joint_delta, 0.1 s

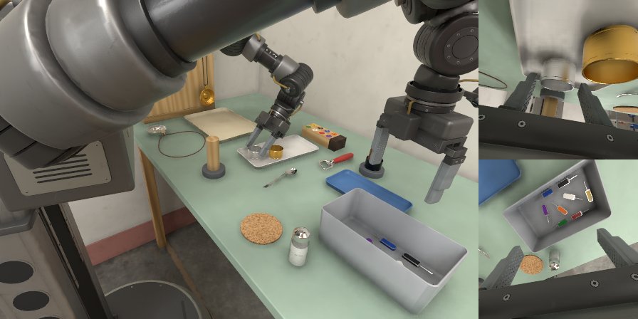R joints 121 30 -123 93 -72 26 149, 563 -288 215, 0 0 -100, 0 -100 0, 110. L joints 93 7 -138 58 -72 65 147, 494 186 35, -65 -17 -74, 26 -97 0, 62. Torso joints 678. Base. Camera 172 -565 471, 29 81 -51, 95 -33 1

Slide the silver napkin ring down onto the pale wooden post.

L500499498499500502499476 B500500500
